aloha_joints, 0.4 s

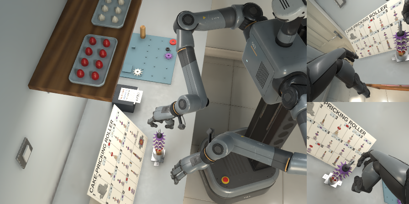R joints 93 27 -96 99 62 -87 129, 566 59 1018, -1 3 -100, 85 -53 -2, 18, tips 17 23 107, 26 70 109, 6 44 75, -13 40 66. L joints 22 93 -35 131 51 -54 61, 530 302 1049, 1 0 -100, -100 0 -1, 96, tips 17 13 122, 29 -106 123, 6 -107 125, -18 -107 121. Torso joints 733. Base. Camera 841 835 2437, -16 -53 -83, -96 28 1
[0.379, 1.625, -0.606, 2.292, 0.883, -0.945, 1.065, 1.00, 0.017, 0.013, 0.122, 0.029, -0.106, 0.123, 0.006, -0.107, 0.125, -0.018, -0.107, 0.121, 1.627, 0.470, -1.669, 1.726, 1.083, -1.521, 2.244, 0.18, 0.017, 0.023, 0.107, 0.026, 0.070, 0.109, 0.006, 0.044, 0.075, -0.013, 0.040, 0.066, 0.733, 0.000, 0.000, 0.000]

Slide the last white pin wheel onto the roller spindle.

[0.374, 1.617, -0.614, 2.288, 0.867, -0.943, 1.068, 1.00, 0.017, 0.013, 0.122, 0.029, -0.106, 0.123, 0.006, -0.107, 0.125, -0.018, -0.107, 0.121, 1.578, 0.748, -1.762, 1.989, 0.954, -1.442, 2.246, 0.26, 0.017, 0.018, 0.107, 0.026, 0.074, 0.109, 0.006, 0.043, 0.074, -0.013, 0.040, 0.067, 0.737, 0.000, 0.000, 0.000]
